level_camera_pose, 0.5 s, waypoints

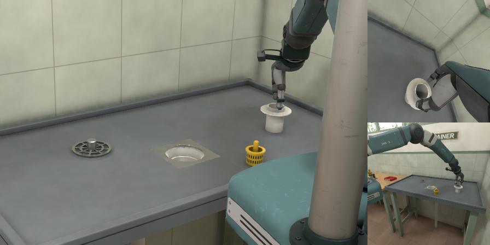R 270 537 1507, 0 100 0, 0 0 100, 36, tips 15 12 124, 15 81 126, 6 43 74. Base. Camera 1473, 2 38 93, 100 -4 0
R567634627500600500500500600036t500500500i500500500m500500500 B500500500

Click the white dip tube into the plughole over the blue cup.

R567638627500600500500500600036m500500499
